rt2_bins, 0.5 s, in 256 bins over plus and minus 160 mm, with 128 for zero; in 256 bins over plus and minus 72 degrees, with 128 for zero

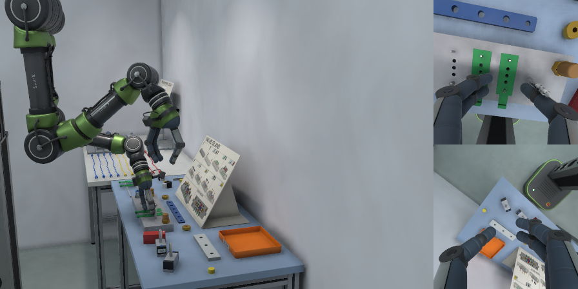R 406 -362 1144, -1 0 -100, -71 70 1, 31, tips 0 -24 145, 12 24 147, -12 24 146. L 416 29 857, 16 0 -99, 7 -100 1, 45, tips 0 32 145, 12 -28 146, -12 -33 147. Base. Camera 172 -1632 1453, 29 94 -21, 96 -29 0

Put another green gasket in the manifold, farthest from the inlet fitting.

0 128 128 128 128 128 128 192 128 128 128 128 128 128 128 128 128 126 165 172 131 119 101 170 128 126 128 128 128 128 128 132 128 128 128 128
